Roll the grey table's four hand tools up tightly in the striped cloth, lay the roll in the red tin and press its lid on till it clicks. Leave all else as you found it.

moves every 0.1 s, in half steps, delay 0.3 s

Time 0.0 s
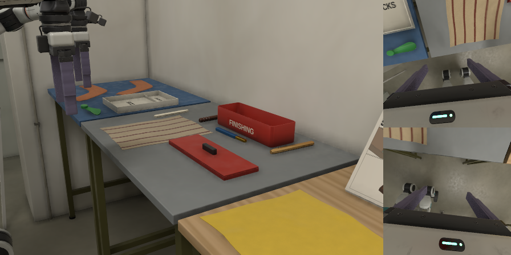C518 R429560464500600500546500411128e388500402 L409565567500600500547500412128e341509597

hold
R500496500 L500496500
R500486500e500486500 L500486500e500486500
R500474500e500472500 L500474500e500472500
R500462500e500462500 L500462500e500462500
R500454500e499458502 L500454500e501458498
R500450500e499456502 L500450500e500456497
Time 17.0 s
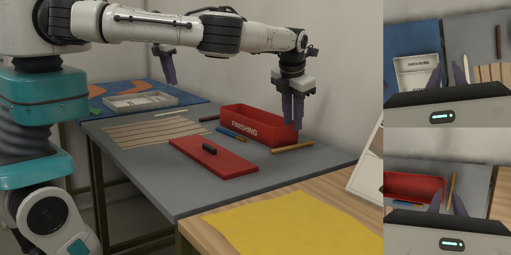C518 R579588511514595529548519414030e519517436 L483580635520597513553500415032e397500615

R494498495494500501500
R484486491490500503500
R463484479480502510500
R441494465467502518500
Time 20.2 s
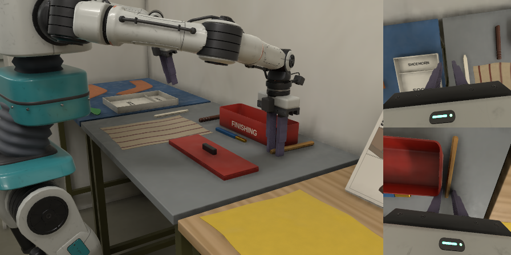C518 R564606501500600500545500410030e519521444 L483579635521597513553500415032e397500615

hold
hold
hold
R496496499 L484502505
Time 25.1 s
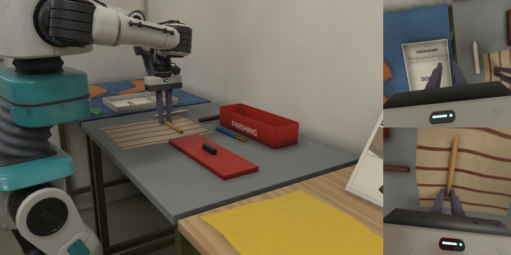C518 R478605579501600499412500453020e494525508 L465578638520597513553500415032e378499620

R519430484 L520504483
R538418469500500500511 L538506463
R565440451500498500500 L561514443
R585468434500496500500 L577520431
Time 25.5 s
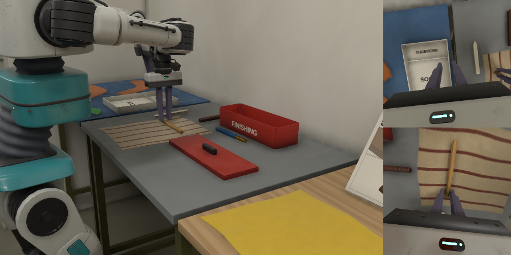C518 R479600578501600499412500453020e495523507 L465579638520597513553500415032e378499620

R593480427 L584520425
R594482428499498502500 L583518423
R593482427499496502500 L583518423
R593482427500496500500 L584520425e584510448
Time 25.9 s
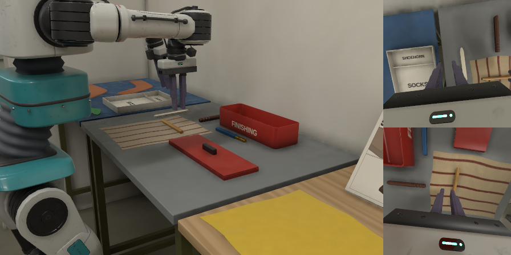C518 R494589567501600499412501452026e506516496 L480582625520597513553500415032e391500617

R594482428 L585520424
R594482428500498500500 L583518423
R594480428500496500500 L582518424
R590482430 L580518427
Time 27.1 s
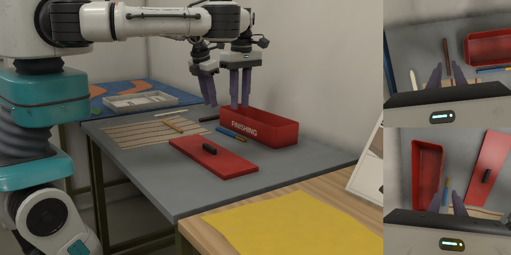C518 R541579532500600500415500447031e520511460 L521591588520597513553500415032e434512582

L500500500
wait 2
L501516498
L503534500
L503546500
L503548500
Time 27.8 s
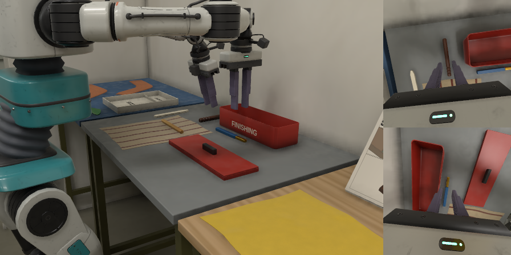C518 R541579532500600500415500447031e520511460 L522591588521597513553500415032e434512582

L502544501
L500534500
L500518500
hold
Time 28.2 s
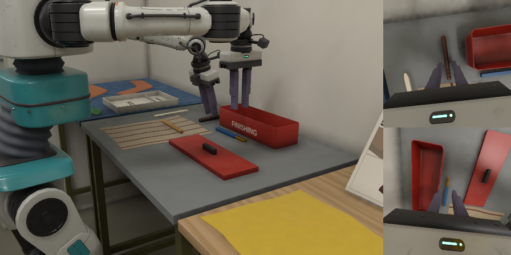C518 R541579532500600500415500447031e520511460 L522601588520597513553500415032e435518579

hold
L500500500500500500468
hold
hold
hold
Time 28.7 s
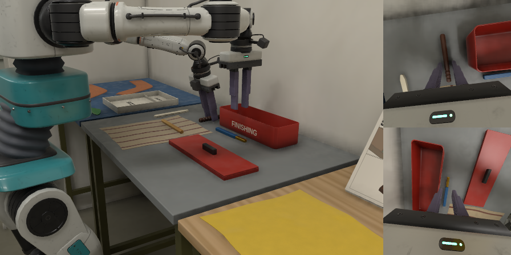C518 R541579532500600500415500447031e520511460 L522605588520597513553500415032e436521577

hold
hold
hold
hold
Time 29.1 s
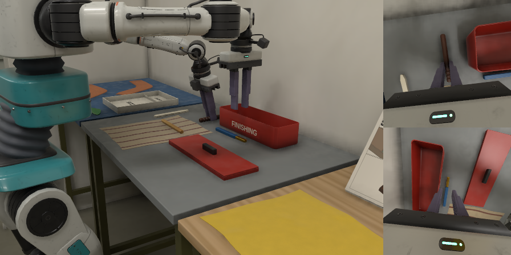C518 R541579532500600500415500447031e520511460 L522605588520597513553500415015e436521577

L500472500
L497444498500498500500
L480434487500480500500
L459444471499458502500
L445466461499442502500
L437490455499434502500
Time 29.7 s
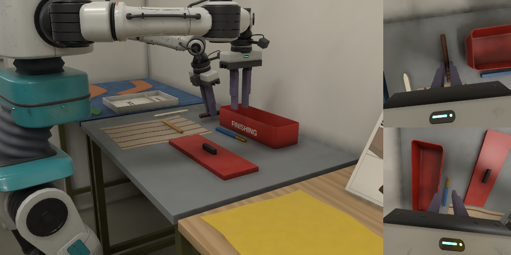C518 R541579532500600500415500447031e520511460 L522599588521597513553500415015e435517580

L432500454499432502500
L432502451499430502500e501474496
L430502450499430502500
L431500448499430502500
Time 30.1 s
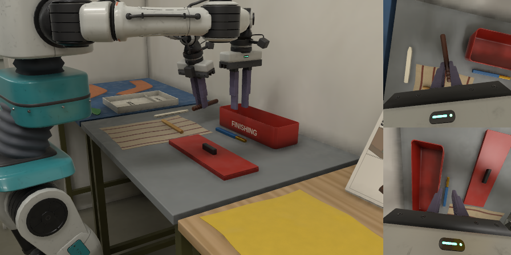C518 R541579532500600500415500447031e520511460 L511591580514597520582500443015e431506586

L433500449499430502500
L434502448499430502500
L437510450499436502500
L444518458500444500500
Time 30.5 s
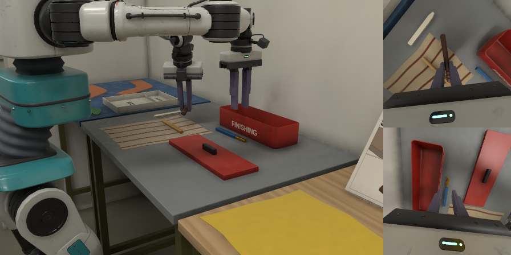C518 R541579532500600500415500447031e520511460 L496591569502597524600499493015e431501585

L465534474500464500500
L486548489499484502500
L497552498
L501546498500498500510
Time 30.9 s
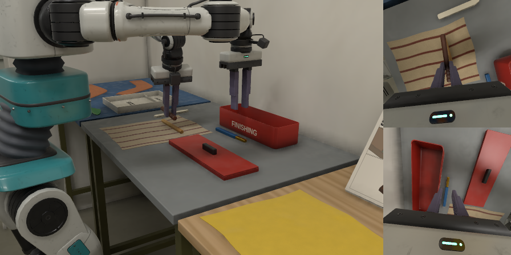C518 R541579532500600500415500447031e520511460 L483593558491597522592500540015e432501584

L501526498501500498507
L500508500
hold
hold
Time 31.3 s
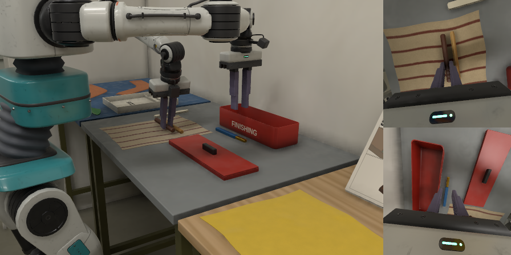C518 R541579532500600500415500447031e520511460 L481603556488597521588501547015e433507583

hold
hold
hold
L500472500
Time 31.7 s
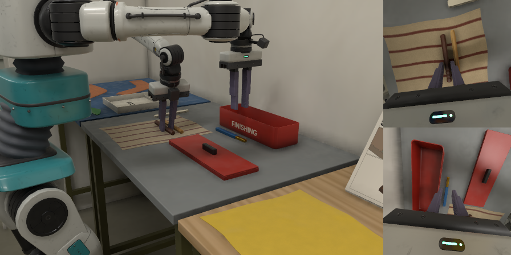C518 R541579532500600500415500447031e520511460 L481604556489597521588500547022e433508583

L499442504500496500512
L494432531500480497500
L489438557496460495500
R499500502 L487456580496444492500
R498502503500500500496 L486474592497436490500e449476557
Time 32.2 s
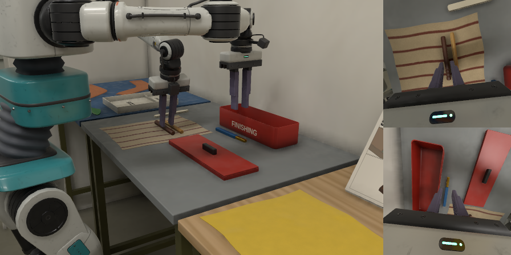C518 R541579532500600500415500447031e520511460 L481598557489597521588500548022e433504584

R489512512 L483482595497434490500
R479526524 L484482598497432490500
R467542540 L485484599497432490500
R461552548 L485482599497434490500
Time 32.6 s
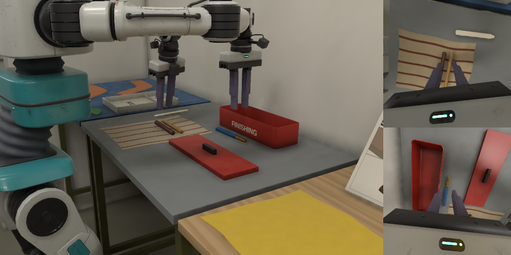C518 R541579532500600500415500447031e520511460 L478588573488598514563496578034e423497596

R465544544 L487482598497434490500
R474530531 L487482598498432489500
R488514516 L487482598498432489500
L488482596497436490500
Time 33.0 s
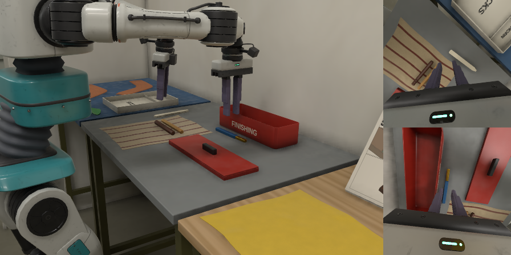C518 R534588540500600500415500447027e519515467 L474584595490599506515495599034e410496606

R500500500 L491486581499446492500
L491490561499458494500
L495494534500476497500
hold
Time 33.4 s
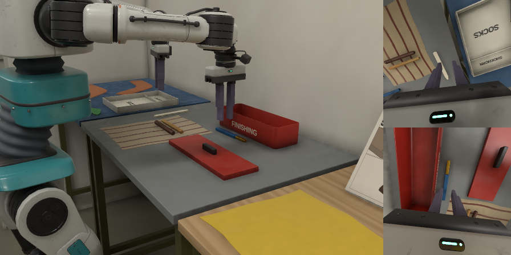C518 R531592544500600500415500447027e518517471 L471580616497600501464498593034e400496613

hold
hold
hold
R502518501
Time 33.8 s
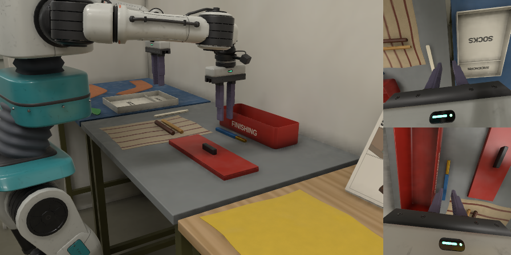C518 R531592544500600500415500447027e518517471 L469578625500600499446501584034e397496614

R505536504
R505546504
R508546503
R506542502501500498500
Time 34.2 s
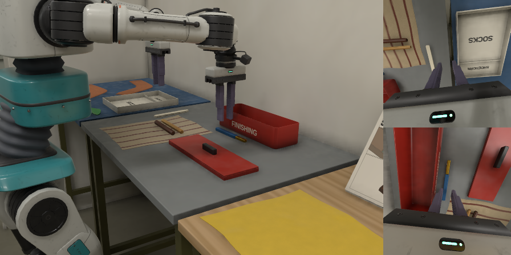C518 R531593544500600500415500447027e518518471 L469578625500600500446500584034e397496614

R503534502
R503518502
hold
hold
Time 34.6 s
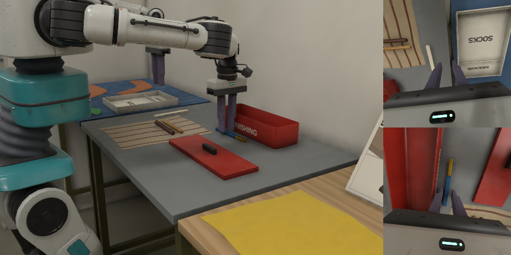C518 R532603545500600500415500447027e517522473 L470578625500600500446500584034e397496614

R498500499500500500473
hold
R500500500
hold
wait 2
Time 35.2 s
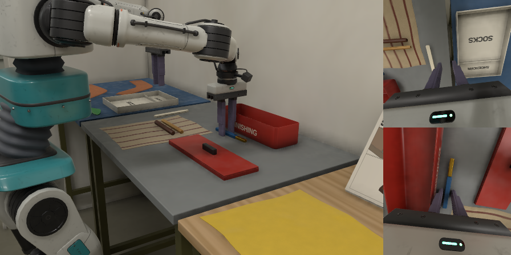C518 R532606545500600500415500447027e516523473 L470578625500600500446500584034e397496614

hold
hold
R500474500
R496448502
R480432510500502500500
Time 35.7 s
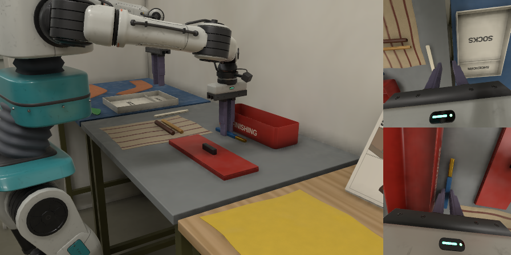C518 R532606545500600500415500447014e516523473 L470578625500600500446500584034e397496614

R456434519
R428458533500502500500
R406486542499504502500
R399498544499504502500
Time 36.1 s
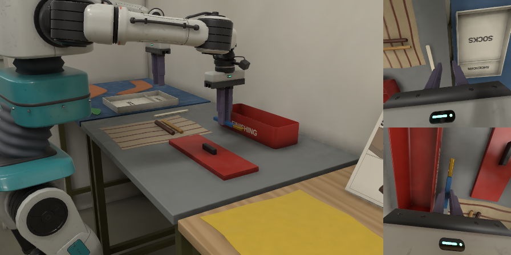C518 R529594546500600500415501448014e517519472 L470578625500600500446500584034e397496614

R398500546500504500500e482494547
R398500546500504500500
R398500546502504501500
R402504544502504501500
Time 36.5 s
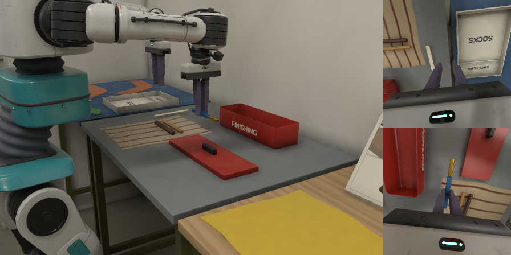C518 R509591555500600500413500450014e515517479 L470578625500600500446500584034e397496614

R411508538
R438522526499502502500
R466536515
R488542506
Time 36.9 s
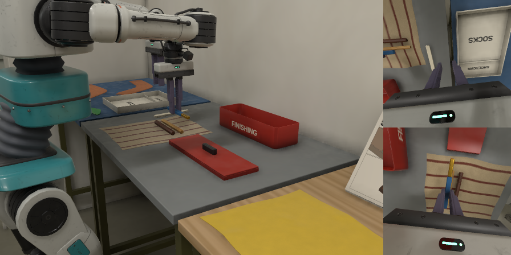C518 R486591565501600500412501453014e509517491 L470578625500600500446500584034e397496614

R497540500503500500510
R502524501503500500507
R501508498500500500500
hold
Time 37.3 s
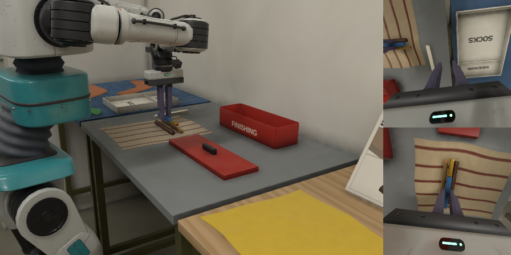C518 R480599567500600500412500453014e504521497 L470578625500600500446500584034e397496614

hold
hold
hold
hold
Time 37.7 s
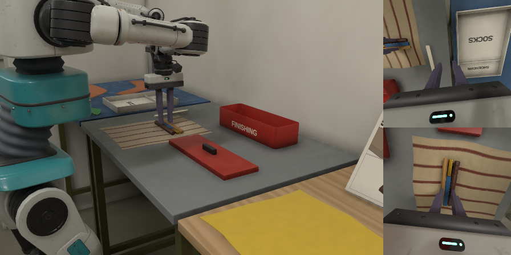C518 R480601567500600500412500453021e504523497 L470578625500600500446500584034e397496614

R502474501
R507450498500500500511 L501502498
R530444477 L512514484
R560450457 L527528468
R579462445 L541542449
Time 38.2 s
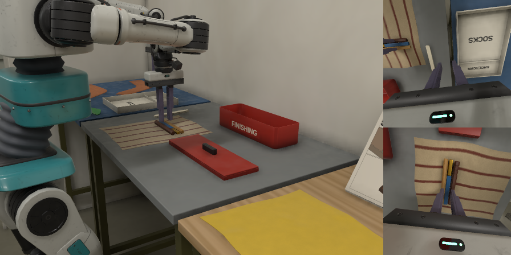C518 R480597567500600500412500453021e505521497 L470578625500600500446500584034e397496614

R586472439 L550552437
R588478436 L544546445e546516472
R590480437 L530532460501500498500
R589480439 L514516481
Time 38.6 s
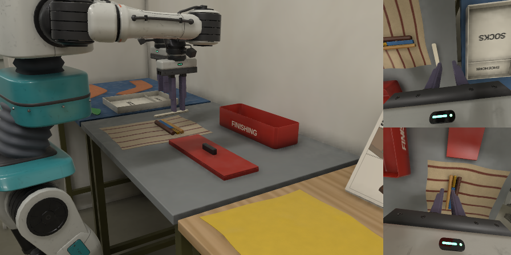C518 R494587558500600501412501453031e512515487 L476586616499600500446500584034e403499612

R589478439
R588478436 L500500500
R586480439
R569486452
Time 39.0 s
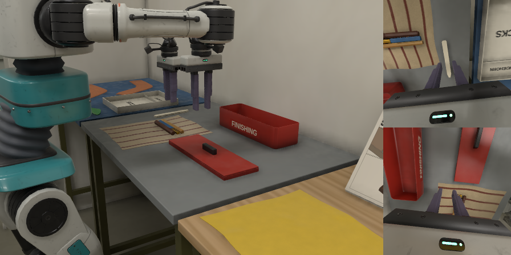C518 R514583544500600501412500453032e518513471 L482592609500600500446500584034e410502607

R548490466
R525494484
hold
R500500500
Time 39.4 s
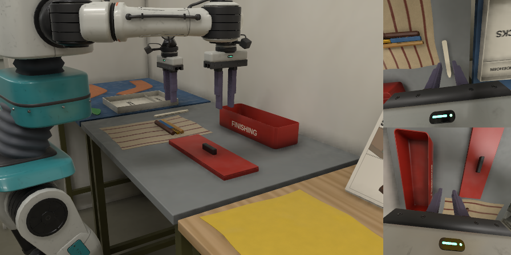C518 R531579533500600501412500453032e520511459 L482592609500600500446500584034e410502607

hold
L500504500
L502518501
L504534501
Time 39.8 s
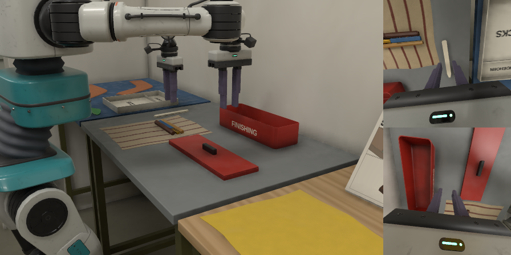C518 R533578531500600500412500453032e520511457 L482592609500600500446500584034e410502607

L506544502
L504546501
L502542501
L500534500
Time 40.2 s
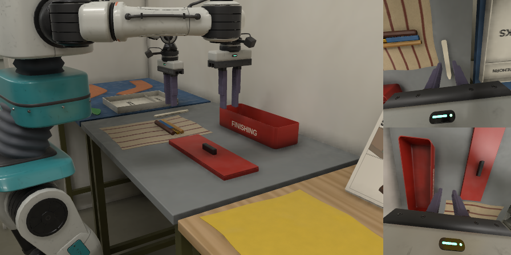C518 R533578531500600500412500453032e520511457 L483598610500600500446500584034e412506607

L500520500
hold
hold
L500500500500500500466
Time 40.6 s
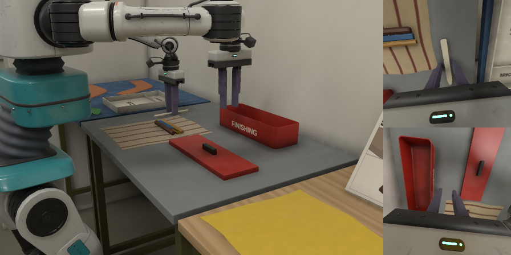C518 R533578531500600500412500453032e520511457 L483605609500600500446500584034e413510606

hold
hold
hold
hold
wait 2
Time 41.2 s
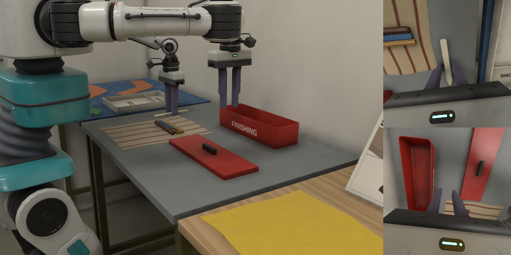C518 R533578531500600500412500453032e520511457 L483606610500600500446500584034e413511606

hold
L500474500
L500446497500498500500
L499432484500484500500
L498434466500468500500
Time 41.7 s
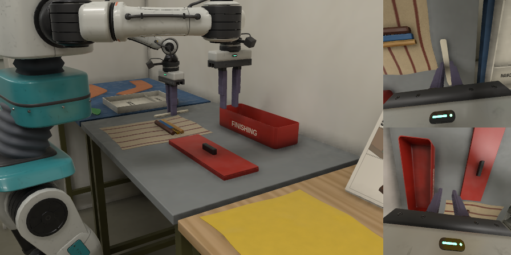C518 R533578531500600500412500453032e520511457 L483606610500600500446500584017e413511606

L498458446499452502500
L498486433499440502500
L497500428500436500500
L497500428500436500500
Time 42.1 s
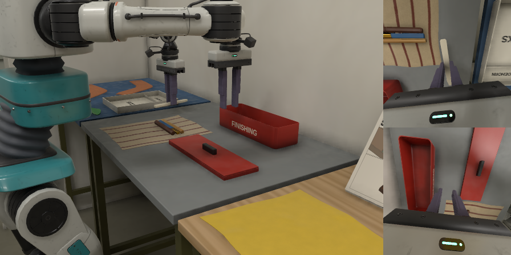C518 R533578531500600500412500453032e520511457 L483592606500600501436500577017e411502607

L496500429497434500500e516476482
L497500430497434500500e517478480
L497500430500434500500
L497500428500434500500
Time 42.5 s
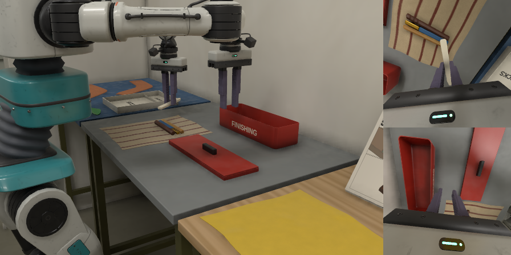C518 R533578531500600500412500453032e520511457 L483591590500600501408500539017e413498604

L497502428499436502500
L498506433499438502500
L497522450500452500500
L498536469498470499500
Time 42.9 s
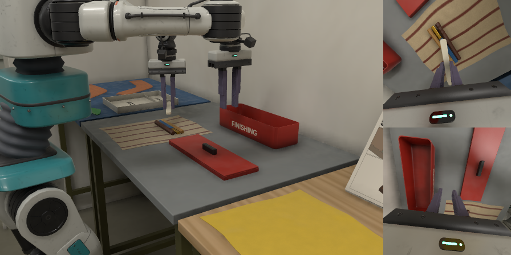C518 R533578531500600500412500453032e520511457 L482591575500600500401501490017e418493599

L499544484498486499500
L501542496500496500510
L500524500500500500507
hold
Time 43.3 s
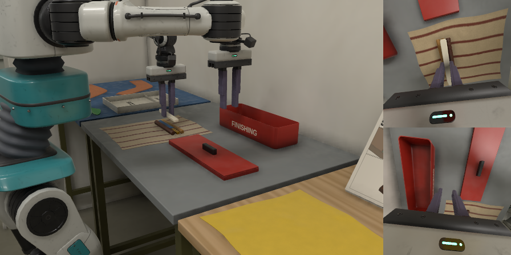C518 R533578531500600500412500453032e520511457 L482595563500600500411500455017e423493594

hold
hold
hold
hold
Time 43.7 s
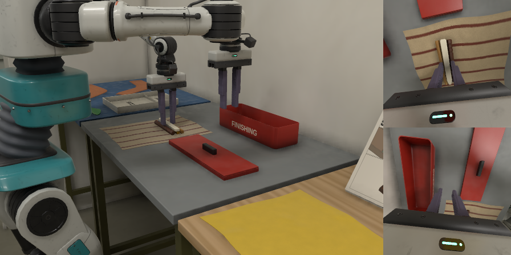C518 R533578531500600500412500453032e520511457 L482601563500600500411500454027e424496594

hold
R488510516 L502472501
R475520534 L504448511500500500508
R459532551 L516454545
R448542566 L530476583
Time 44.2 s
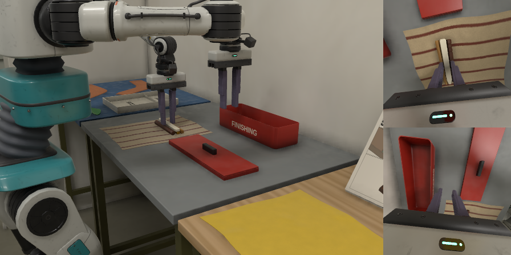C518 R533579532500600500411500454032e520511457 L482600563500600500411500454024e424496594

R446546572 L539494605
R447544570 L539504607
R456534555 L532508587
R469524537 L525506564
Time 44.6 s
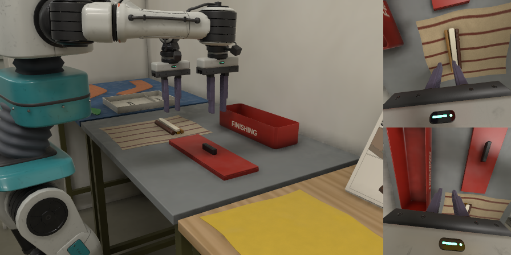C518 R523586544500600500412500453032e519514467 L487592576500600500411500454032e421494596

R486512519 L513504532
L506502509
R500500500500500500500
hold
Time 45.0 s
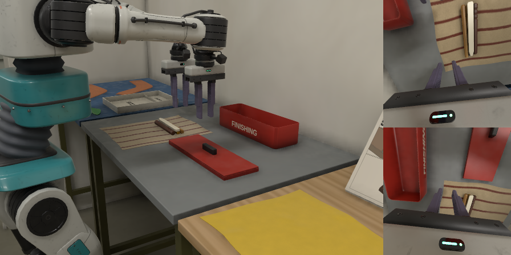C518 R514593555500600500412500453032e515518479 L493593593500600499411499454032e422501598

L500500500
R500504500 L500502500
R503522500 L500520500
R504540501 L502542501500498500500
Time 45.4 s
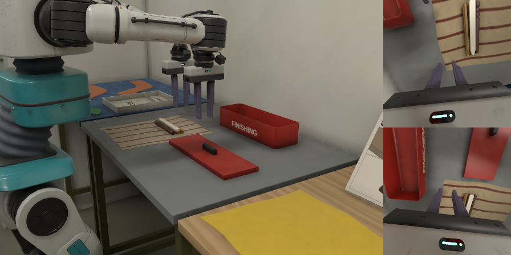C518 R514593555500600500412500453032e514518480 L493593593500600500411500454032e422501597

R502548501 L502550501
R502546501 L502546501
R500536500 L500534500
R499522502 L500522500
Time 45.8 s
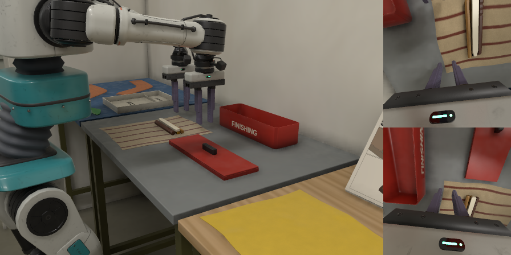C518 R514599555500600500411500453032e514521481 L493599594500600500412500453032e423504597

R500510500 L500510500
hold
hold
R500508500500500500468 L501506498500500500468
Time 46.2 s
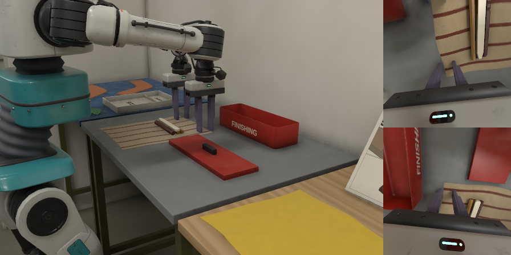C518 R514605555500600500412500453032e513524481 L493605594500600500412500453032e424509596

hold
hold
hold
L500506500
hold
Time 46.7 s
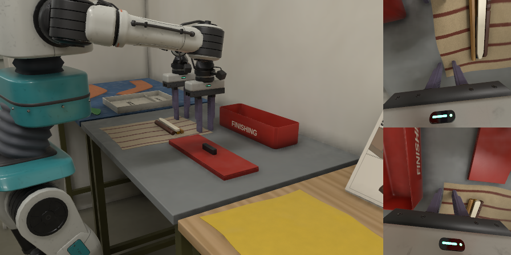C518 R514605555500600500412500453029e513524481 L493605594500600500412500453031e424509596

hold
hold
R495488494 L492488497
R484468488 L482470491
R472454487501500498500 L472454487501500498500
